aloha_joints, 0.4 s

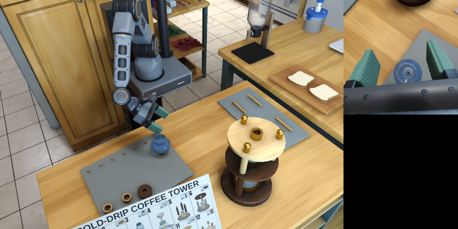R joints 39 27 113 69 60 48, 495 -153 1073, 57 58 -59, 71 -70 0, 75. Torso joints 592. Base. Camera 1201 -455 1837, -65 32 -69, 50 86 -7
[0.673, 0.477, 1.964, 1.197, 1.043, 0.841, 0.80, 0.592, 0.000, 0.000, 0.000]

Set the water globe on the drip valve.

[0.713, 0.617, 1.953, 1.210, 1.057, 0.672, 0.80, 0.592, 0.000, 0.000, 0.000]
